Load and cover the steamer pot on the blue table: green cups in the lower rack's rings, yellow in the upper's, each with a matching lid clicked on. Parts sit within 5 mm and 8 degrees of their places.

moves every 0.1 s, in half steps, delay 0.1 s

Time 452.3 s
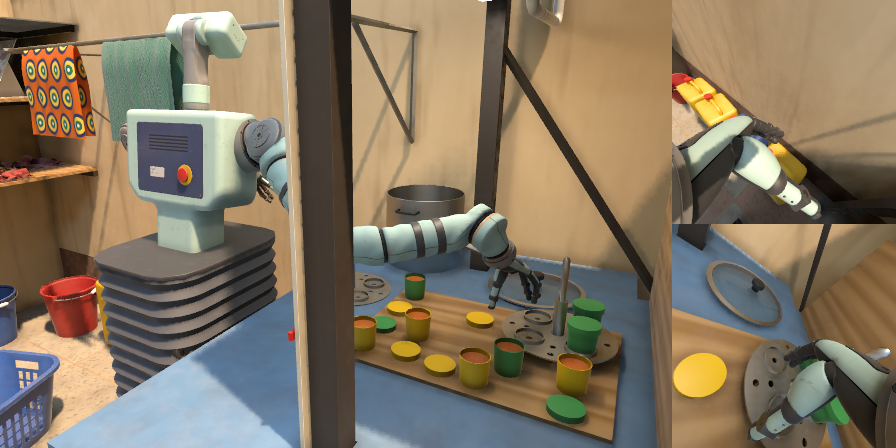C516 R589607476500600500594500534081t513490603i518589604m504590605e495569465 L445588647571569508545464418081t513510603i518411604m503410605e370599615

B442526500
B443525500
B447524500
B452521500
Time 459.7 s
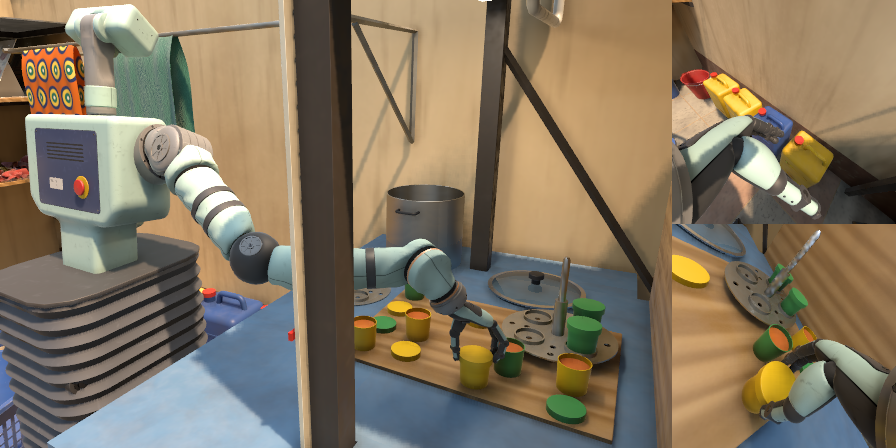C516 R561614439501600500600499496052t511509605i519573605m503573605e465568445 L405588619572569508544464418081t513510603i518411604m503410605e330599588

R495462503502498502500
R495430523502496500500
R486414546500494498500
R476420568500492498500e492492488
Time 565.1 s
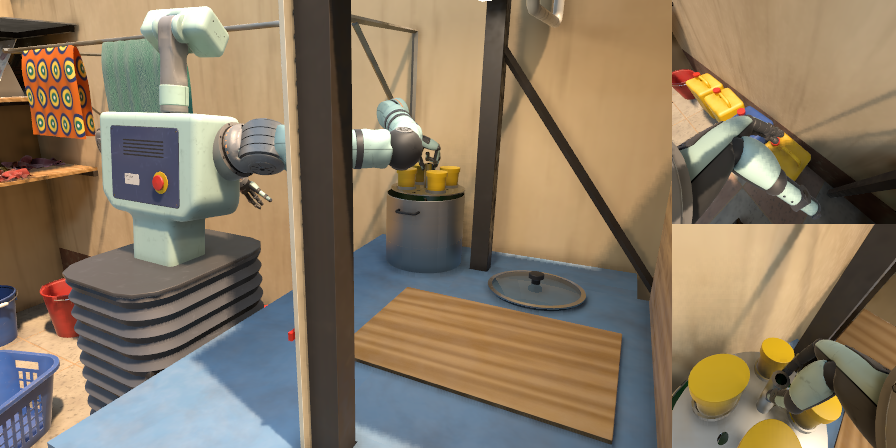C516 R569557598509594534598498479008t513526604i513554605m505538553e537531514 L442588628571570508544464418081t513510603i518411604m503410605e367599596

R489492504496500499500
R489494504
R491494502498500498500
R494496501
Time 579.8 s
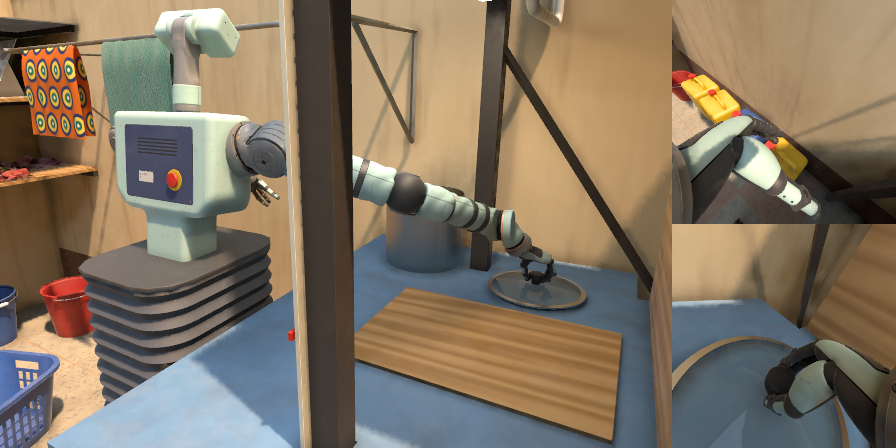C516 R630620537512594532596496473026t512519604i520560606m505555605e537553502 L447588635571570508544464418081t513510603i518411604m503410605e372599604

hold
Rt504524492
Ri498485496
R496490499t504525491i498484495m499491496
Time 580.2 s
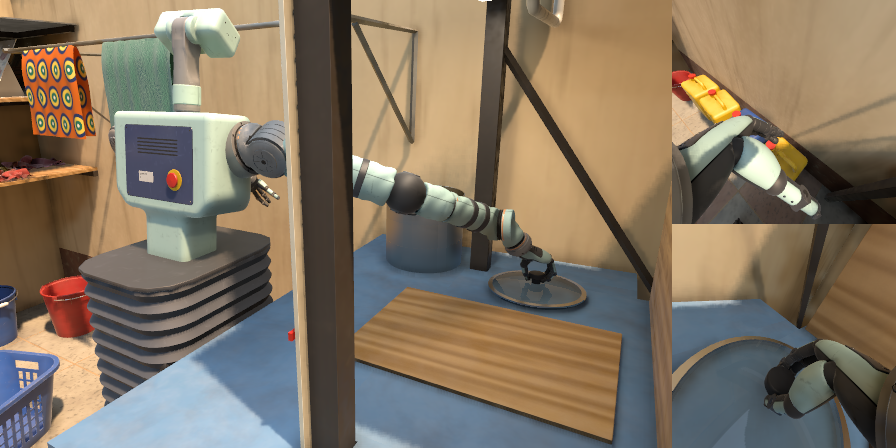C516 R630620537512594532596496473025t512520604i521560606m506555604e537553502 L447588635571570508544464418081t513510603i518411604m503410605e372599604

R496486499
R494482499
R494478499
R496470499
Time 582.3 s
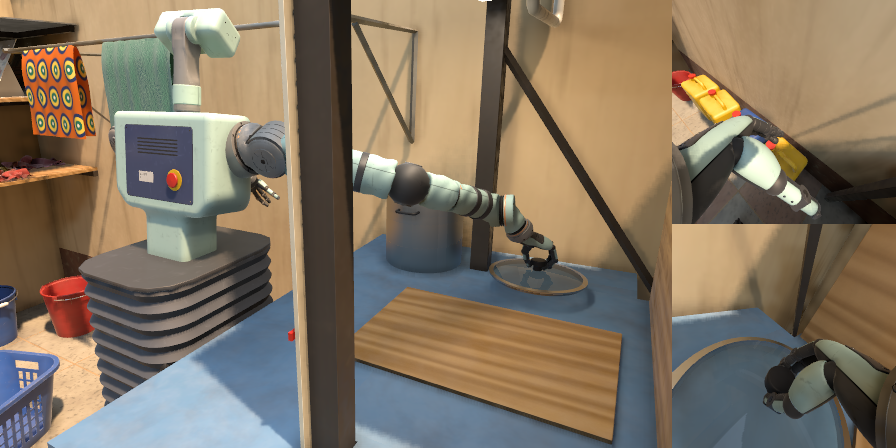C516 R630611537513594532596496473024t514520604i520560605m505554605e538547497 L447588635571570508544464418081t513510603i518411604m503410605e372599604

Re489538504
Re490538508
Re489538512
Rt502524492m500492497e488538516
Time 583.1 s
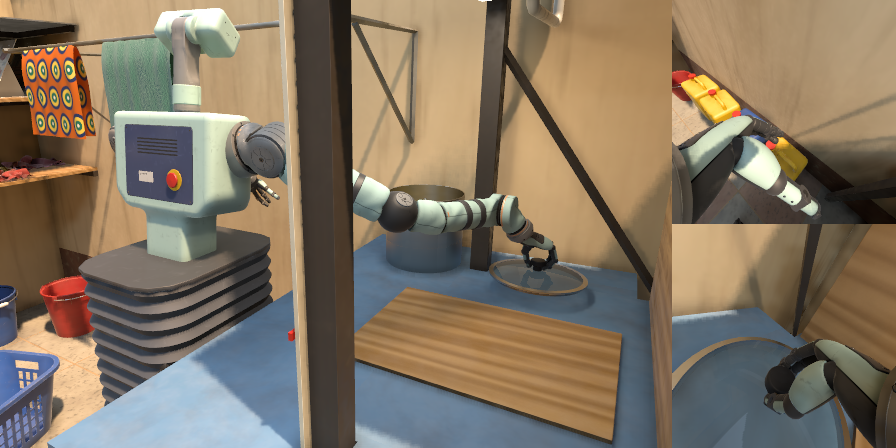C516 R630611537512594532596497473024t513520604i520560605m505554605e532563501 L447588635571570508544464418081t513510603i518411604m503410605e372599604

hold
hold
hold
R494480499
R495468497500498498500
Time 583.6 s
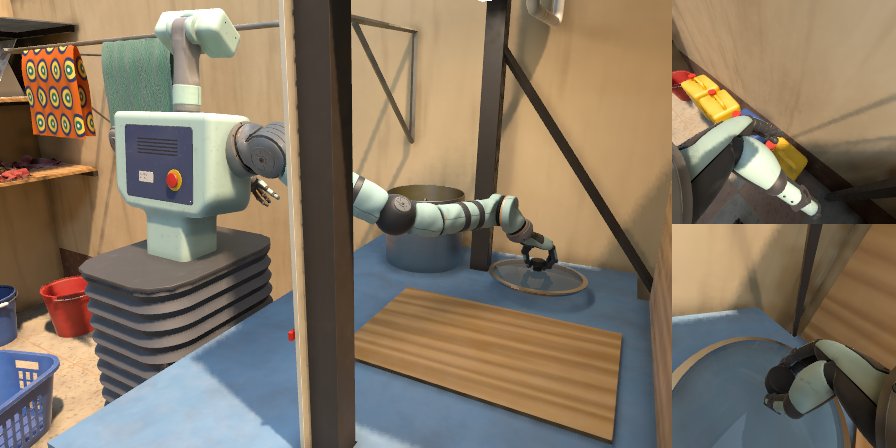C516 R630611537512594532596496473024t513520604i520560605m505554605e532565502 L447588635571570508544464418081t513510603i518411604m503410605e372600604

R493456494500496498500
R489446493500496500500
R484432490500494500500
R479424483500492500500
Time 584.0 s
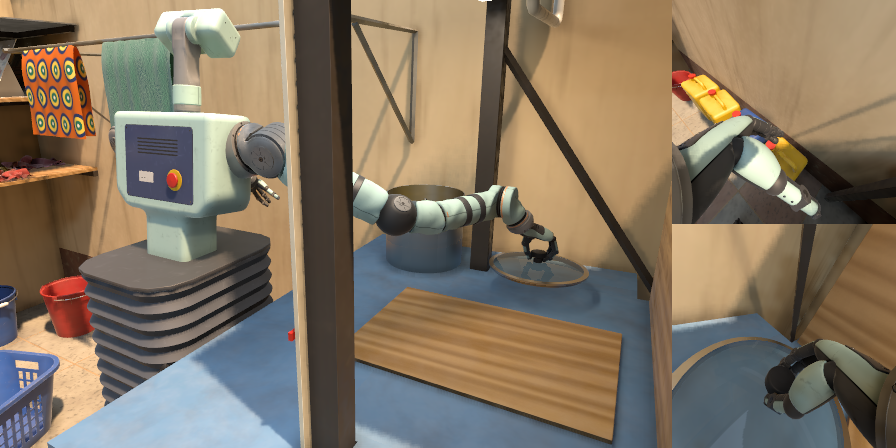C516 R629603536512594532597496475024t513520604i520560605m505554605e532564498 L447588635571570508544464418081t513510603i518411604m503410605e372600604

R468418478500492500500
R459416474500492500500
R448418474502492500500
R442424477502490500500
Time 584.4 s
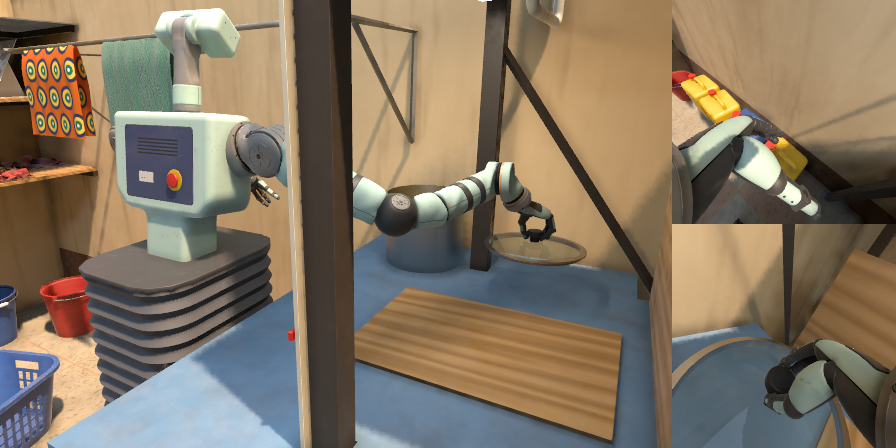C516 R623588532511594533598495481024t513520604i520560605m505554605e530561487 L447588635571570508544464418081t513510603i518411604m503410605e372600604

R435430481500490500500
R427436488500490500500
R423442497500492502500
R419448504500492502500
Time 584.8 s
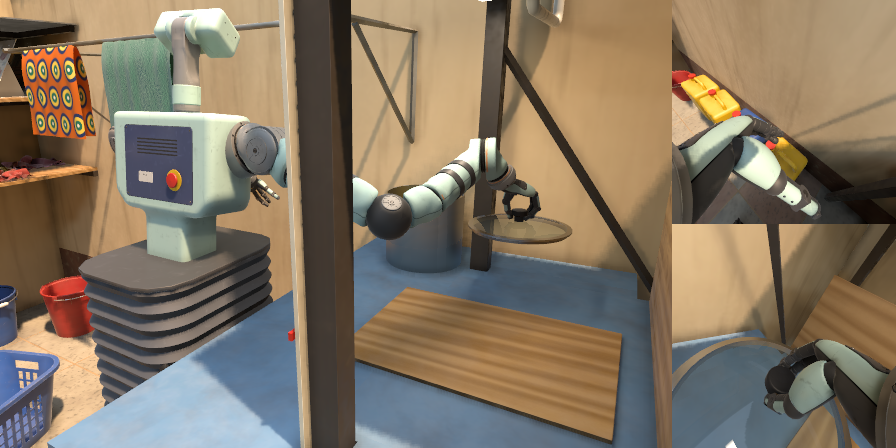C516 R609573528510593534599494488024t513520604i520560605m505554605e525559474 L447588635571570508544464418081t513510603i518411604m503410605e372599604

R417454514502490502500
R417460524502490502500
R419466533500490502500
R421470542500492500500
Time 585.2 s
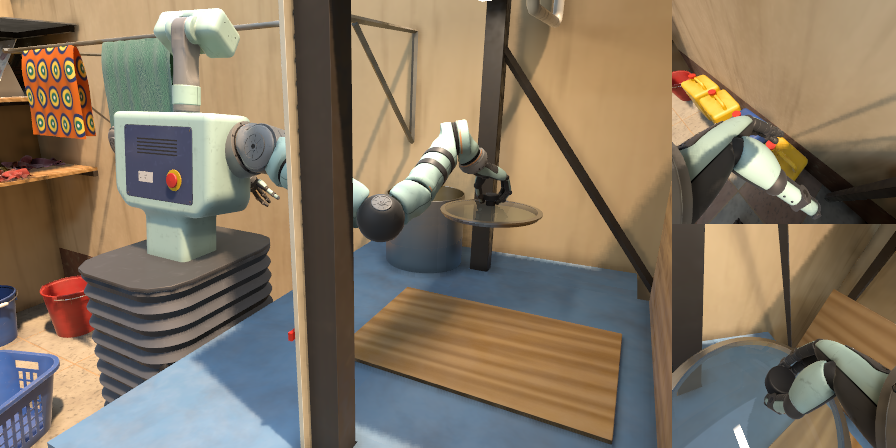C516 R592564532507593535600494494024t513520604i520560605m505554605e520557467 L447588635571570508544464418081t513510603i518411604m503410605e372599604

R424472548502492500500e504486499
R427476553502490502500e511482505
R431480560502490502500e520474513
R436486566500492500500
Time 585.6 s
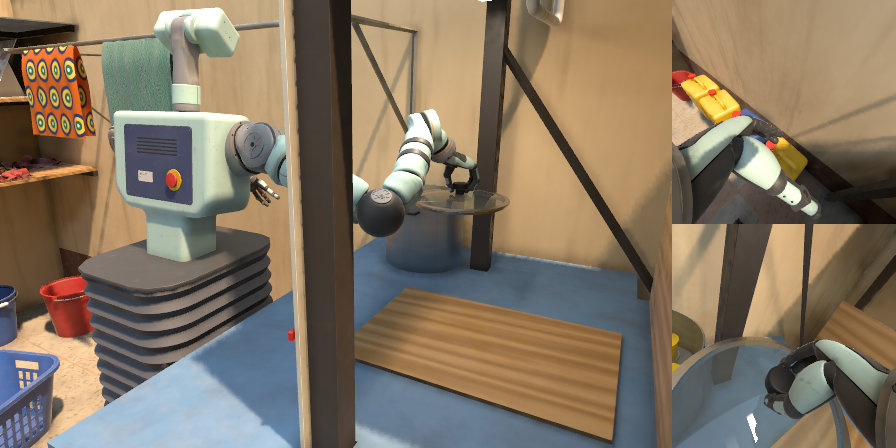C516 R576560542505593536600494500024t513520604i520560605m505554605e521553466 L447588635571570508544464418081t513510603i518411604m503410605e372599604

R443490571500492500500
R446492574502490502500
R453492580502490502500
R463492584502490500500e539454554
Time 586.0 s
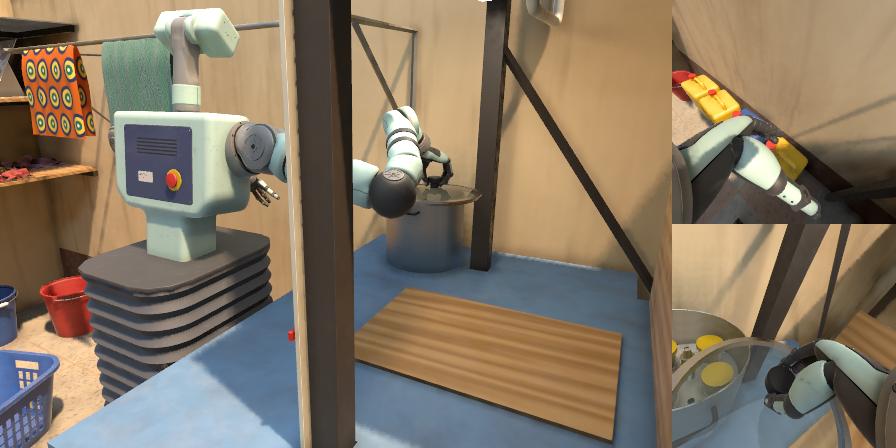C516 R563559558503593536600494507024t513520604i520560605m505554605e527545471 L447588635571570508544464418081t513510603i518411604m503410605e372599604

R474490586502492500500e539460564
R487490587502492500500e536476576
R501490588502492498500e531504581
R511492587502490498500
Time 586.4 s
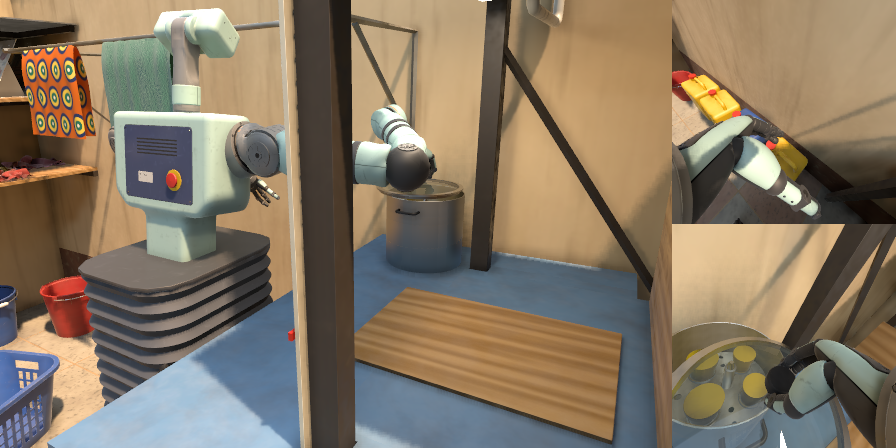C516 R558559577500594535599495513024t513520604i520560605m505554605e536536485 L447588635571570508544464418081t513510603i518411604m503410605e372600603

R520492576502490500500
R525492563504494501500
R526490549502496498500
R523490536502496498500
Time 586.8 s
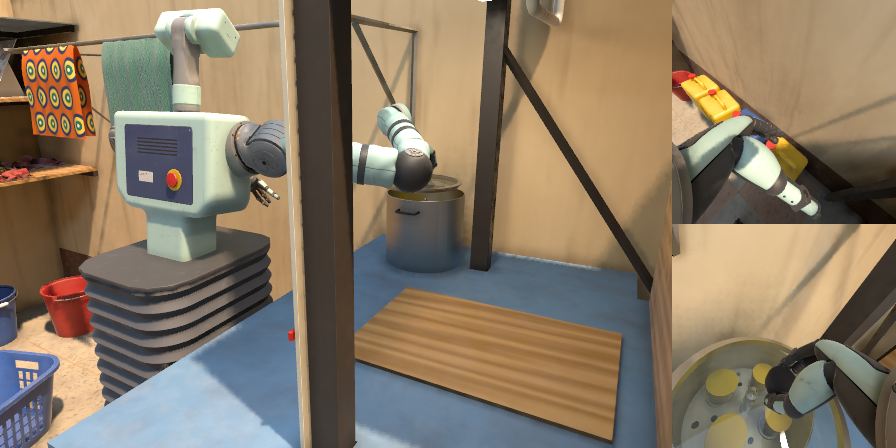C516 R563559594498593536598495519024t513521604i520560605m505554605e540541501 L447588635571570508544464418081t513510603i518411604m503410605e372599604

R516492522502496498500
R508494512
R503492505
hold
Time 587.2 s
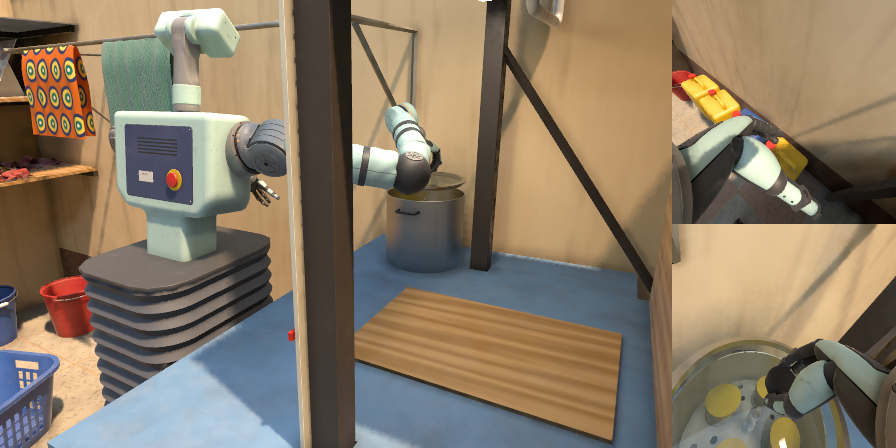C516 R567559599497593536597495522024t513520604i520560605m505554605e540544507 L447588635571570508544464418081t513510603i518411604m503410605e372599603

hold
R496494499t505524493i497482495
hold
hold
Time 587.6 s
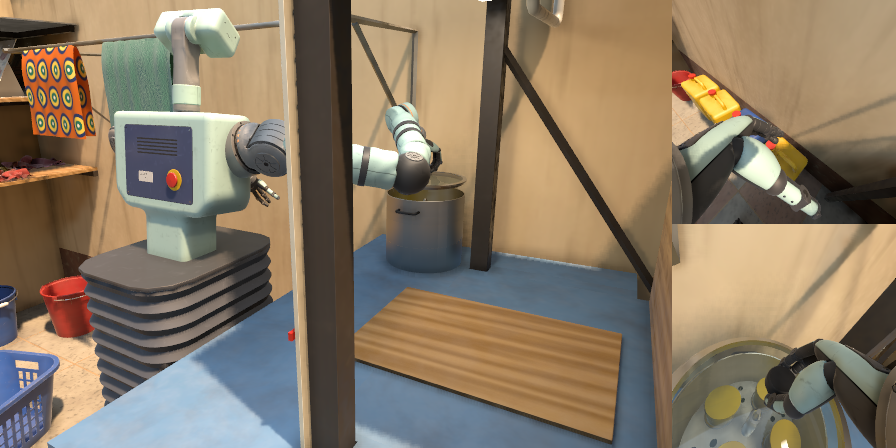C516 R567558600497593537597494522024t513520604i520560605m505554605e540544508 L447588635571570508544464418081t513510603i518411604m503410605e372599603

hold
R497494497
Rt502524492
hold
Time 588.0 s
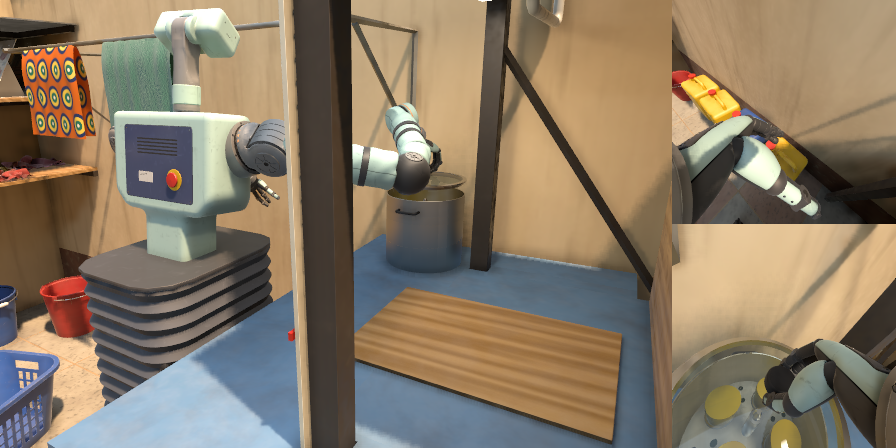C516 R567559600497593537597494522025t515520604i519561606m505554605e540544507 L447588635571570508544464418081t513510603i518411604m503410605e372599604

hold
R498496500
R498500500502500500500
R498508500
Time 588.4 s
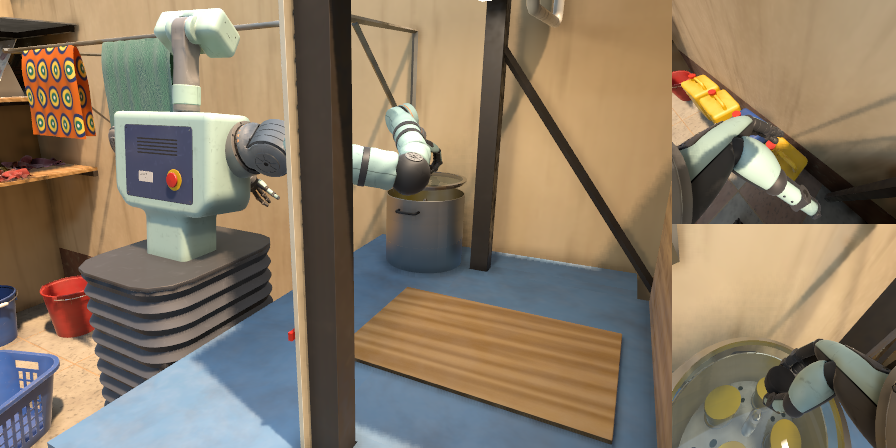C516 R567559600497593537597494522025t514520604i519561606m505554605e540544507 L447588635571570508544464418081t513510603i518411604m503410605e372599604

R498514500500500502500
R498520498
R497522497
R496518499
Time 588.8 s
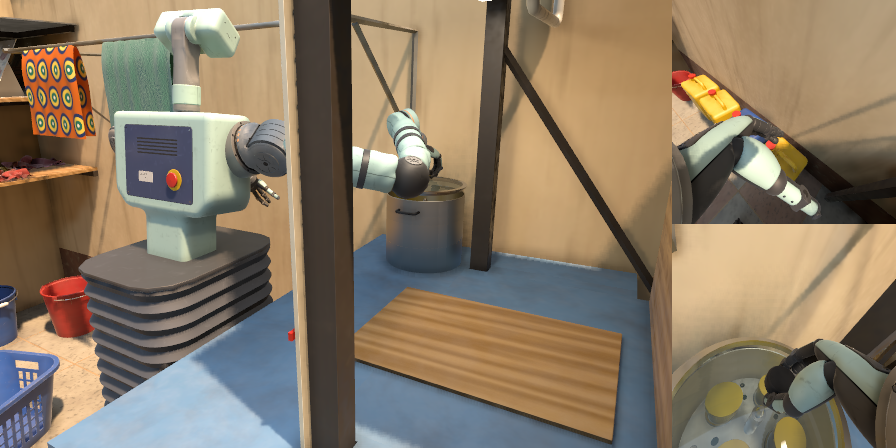C516 R568563600496593537598496522025t514520604i519561606m505554605e540546507 L447588635571570508544464418081t513510603i518411604m503410605e372599604

R496512499t501524492m500493497
R497510497
R497506497
R496500499
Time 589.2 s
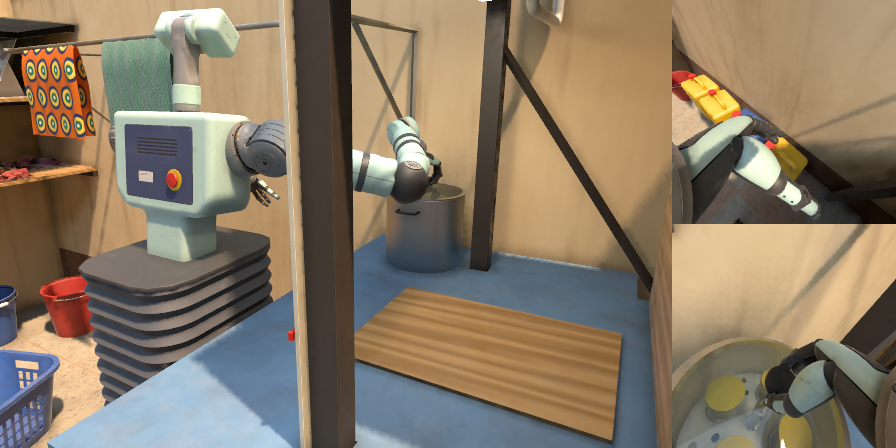C516 R568568600496593537598496522025t513520604i519560606m505554605e539549506 L447588635571570508544464418081t513510603i518411604m503410605e372599604

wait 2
R496498499t502518495i499486496m500494498
Rt501506499i500495499m500498500
R498496500t500499500i500501500m500501500
Rt500499500m500501500
R496494499t500499500i499502500m500502500
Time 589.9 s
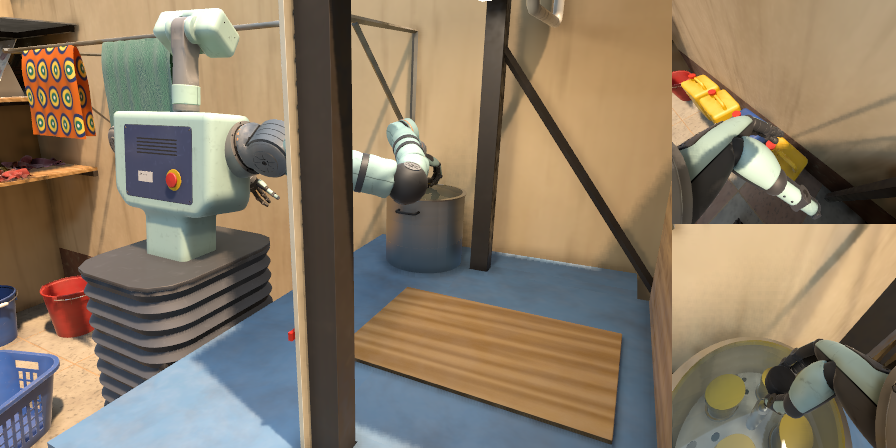C516 R568569600496593537598495522027t512519604i520562606m505555605e539549506 L447588635571570508544464418081t513510603i518411604m503410605e372599604

Rt500498500i499502500m500503500
R498492500t500495500i500505500m500508500
R498488500t500488500i500511500m500516500
R496466499t500486500i501514500m500521500
R493444496i501509500m500513500
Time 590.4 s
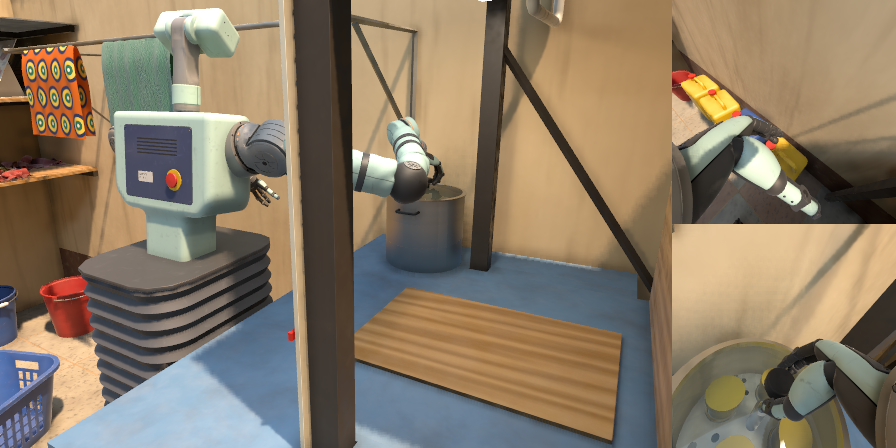C516 R568567600496593537598495522044t512512604i519570606m505567605e539548506 L447588635571570508544464418081t513510603i518411604m503410605e372599604

R471434485
R447434470
R427448459m500499500
R414464452e499462461
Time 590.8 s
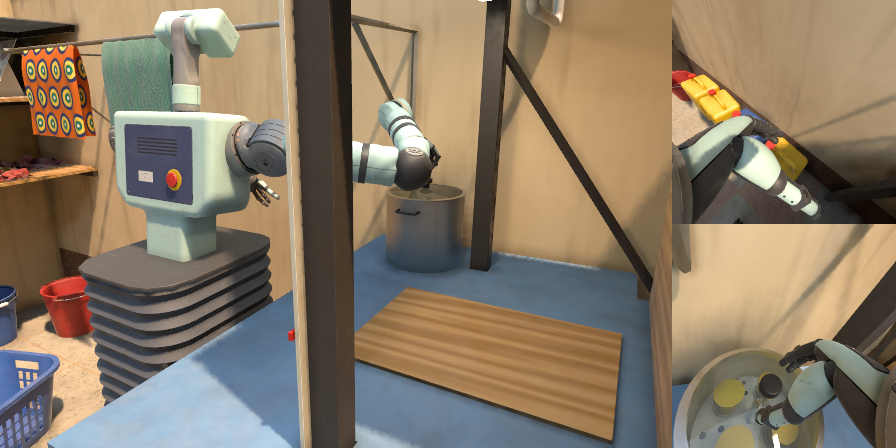C516 R560554596497593537598495521061t512503604i520576606m505576605e540541504 L447588635571570508544464418081t513510603i518411604m503410605e372599604

R409480449
R411490451
R427494461
R449496472
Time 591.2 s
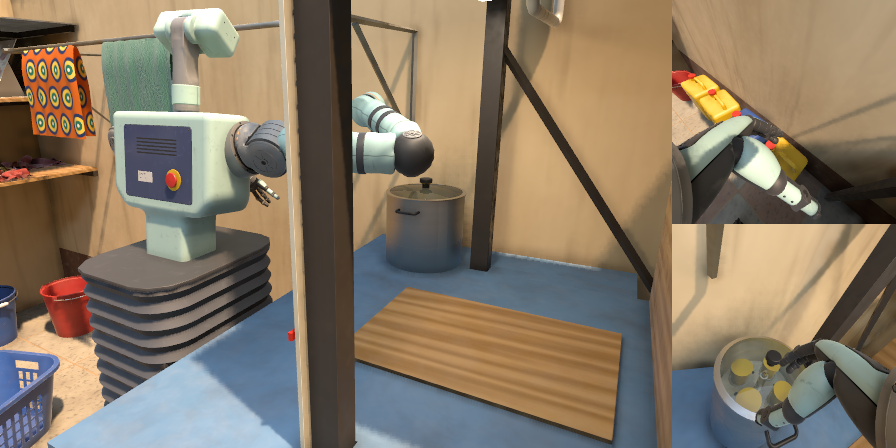C516 R542550585497593538598494521061t512503604i520576606m505576605e539531495 L447588635571570508544464418081t513510603i518411604m503410605e372599604

R472498486
hold
hold
hold
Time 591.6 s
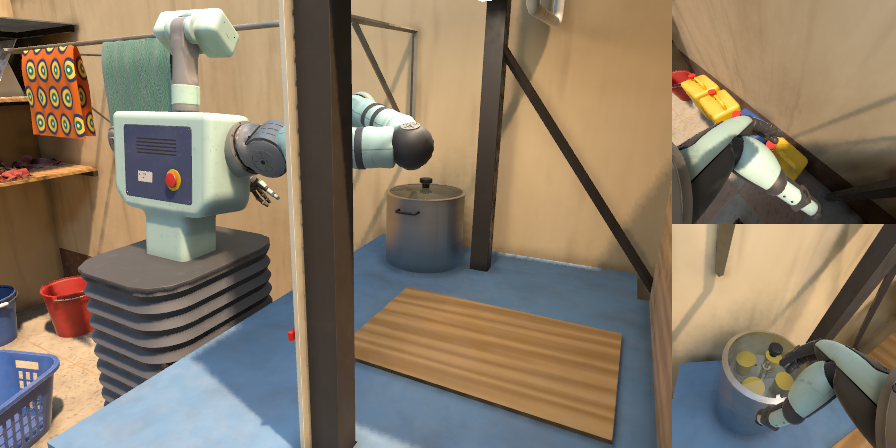C516 R537551583496593537598495521061t512503604i520576606m505576605e538527492 L447588635571570508544464418081t513510603i518411604m503410605e372599604

R497496497
hold
hold
hold
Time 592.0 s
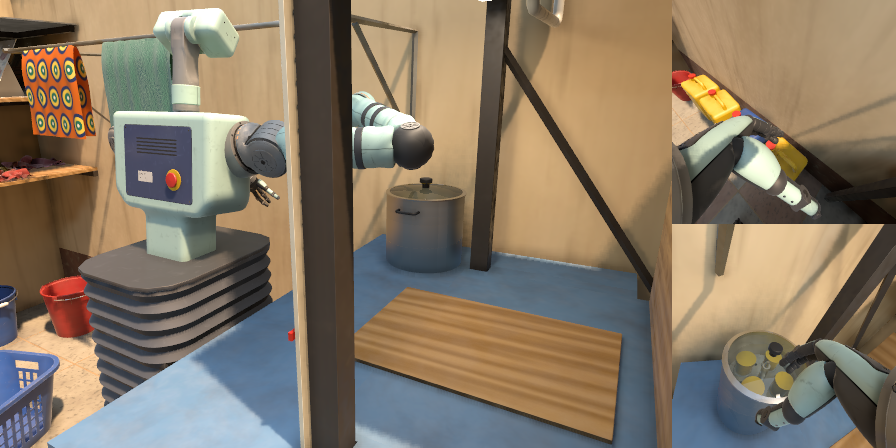C516 R537550583496593537598495522061t512503604i520576606m505576605e538527492 L447588635571570508544464418081t513510603i518411604m503410605e372599604

hold
hold
hold
hold
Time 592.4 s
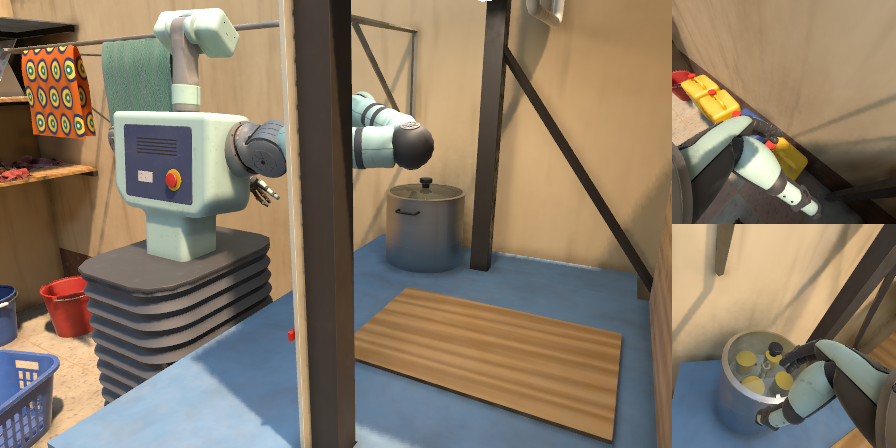C516 R537551583496593537598495522061t512503604i520576606m505576605e538527492 L447588635571570508544464418081t513510603i518411604m503410605e372599604

hold
hold
hold
hold
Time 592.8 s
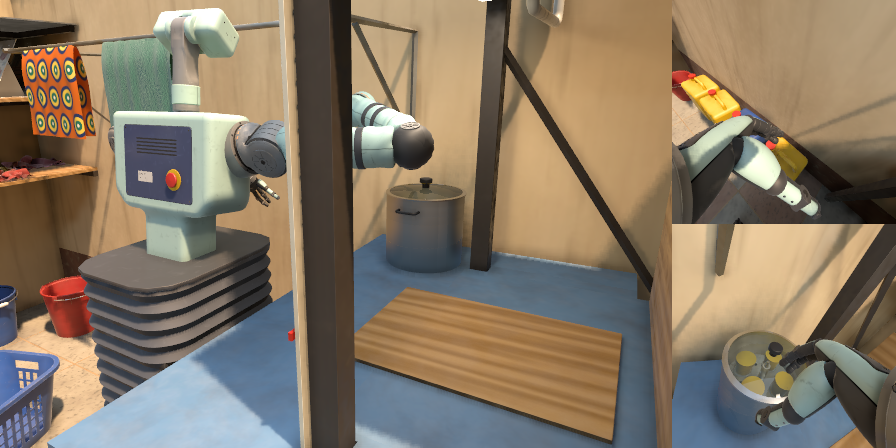C516 R537550583496593537598495522061t512503604i520576606m505576605e538527492 L447588635571570508544464418081t513510603i518411604m503410605e372599604

done
